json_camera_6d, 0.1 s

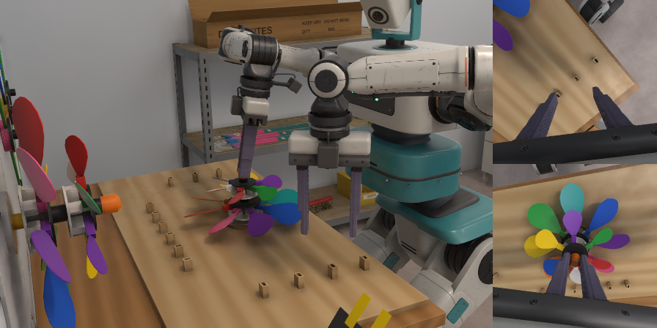R -5 13 1188, -13 94 30, 11 32 -94, 21. L 142 108 938, 4 94 33, 98 3 -21, 70. Base. Camera 533, -4 -94 -33
{"right": {"position": [-0.005, 0.013, 1.188], "rotation": [0.985, 0.094, 0.143, 0.107, 0.319, -0.942], "gripper": 0.021}, "left": {"position": [0.142, 0.108, 0.938], "rotation": [0.206, -0.326, 0.922, 0.978, 0.029, -0.208], "gripper": 0.070}, "base": [0.000, 0.000, 0.000]}

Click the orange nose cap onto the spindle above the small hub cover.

{"right": {"position": [-0.005, 0.015, 1.188], "rotation": [0.987, 0.079, 0.143, 0.111, 0.324, -0.940], "gripper": 0.000}, "left": {"position": [0.141, 0.109, 0.937], "rotation": [0.206, -0.328, 0.922, 0.978, 0.028, -0.209], "gripper": 0.070}, "base": [0.000, 0.000, 0.000]}
